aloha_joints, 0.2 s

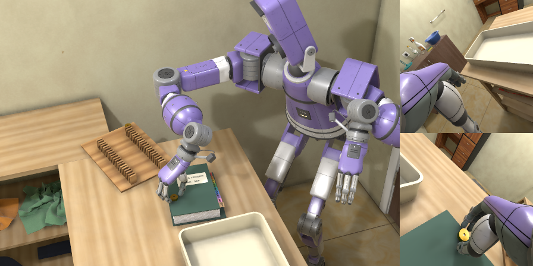R joints 122 43 -91 104 51 -87 88, 599 -183 67, 0 0 -100, 90 -43 0, 30, tips 15 24 124, 23 69 125, 7 70 125, -10 42 58. L joints 91 77 -25 137 74 -103 62, 421 299 205, 0 0 -100, -97 -25 0, 96, tips 15 12 123, 21 -106 124, 4 -106 125, -13 -107 122. Torso joints 316. Base. Camera 1642 659 1378, -64 -45 -62, -55 83 -4
[1.593, 1.344, -0.443, 2.384, 1.288, -1.796, 1.079, 1.00, 0.015, 0.012, 0.123, 0.021, -0.106, 0.124, 0.004, -0.106, 0.125, -0.013, -0.107, 0.122, 2.122, 0.758, -1.583, 1.814, 0.886, -1.510, 1.535, 0.31, 0.015, 0.024, 0.124, 0.023, 0.069, 0.125, 0.007, 0.070, 0.125, -0.010, 0.042, 0.058, 0.316, 0.000, 0.000, 0.000]

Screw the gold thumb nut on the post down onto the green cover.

[1.592, 1.344, -0.445, 2.384, 1.287, -1.796, 1.079, 1.00, 0.015, 0.012, 0.123, 0.021, -0.106, 0.124, 0.004, -0.106, 0.125, -0.013, -0.107, 0.122, 2.121, 0.888, -1.582, 1.837, 0.991, -1.175, 1.056, 0.34, 0.015, 0.023, 0.124, 0.023, 0.069, 0.125, 0.006, 0.071, 0.125, -0.010, 0.041, 0.063, 0.316, 0.000, 0.000, 0.000]
